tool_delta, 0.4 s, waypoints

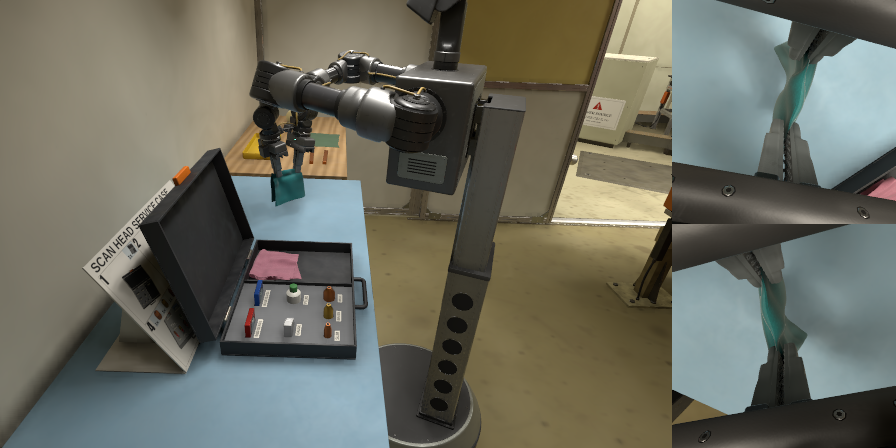R -123 522 1380, -13 99 -11, -63 0 78, 3. L -185 522 1331, 13 99 10, 63 0 -78, 4. Base. Camera 697, 2 47 88, 100 -3 0

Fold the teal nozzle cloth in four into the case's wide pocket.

R499500500500500500497 L500500500500500500496 B471496644
